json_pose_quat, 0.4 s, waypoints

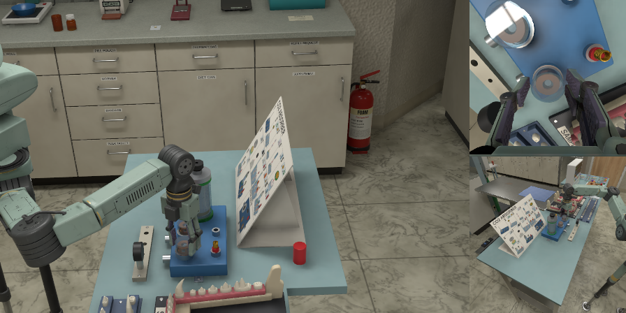R 675 138 84, 0 0 -100, 100 -1 0, 54. Base. Camera 1444 -910 1090, -43 75 -50, 87 49 -3
{"arm": {"position": [0.675, 0.138, 0.084], "rotation": [0.001, -0.710, -0.705, 0.000], "gripper": 0.054}, "base": [0.000, 0.000, 0.000]}

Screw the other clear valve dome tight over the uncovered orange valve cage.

{"arm": {"rotation": [0.000, -0.322, -0.947, 0.001]}}
